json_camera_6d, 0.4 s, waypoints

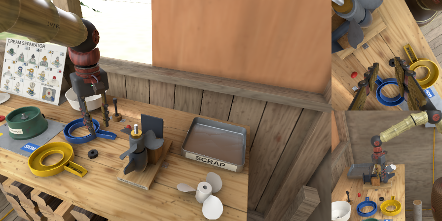R -221 43 666, -3 83 55, -79 32 -52, 38. Camera 579, 3 -83 -55
{"arm": {"position": [-0.221, 0.043, 0.666], "rotation": [0.608, 0.458, -0.649, -0.793, 0.315, -0.521], "gripper": 0.038}}

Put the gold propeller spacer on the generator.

{"arm": {"position": [-0.102, 0.003, 0.577], "rotation": [0.250, 0.543, -0.802, -0.968, 0.117, -0.223], "gripper": 0.037}}
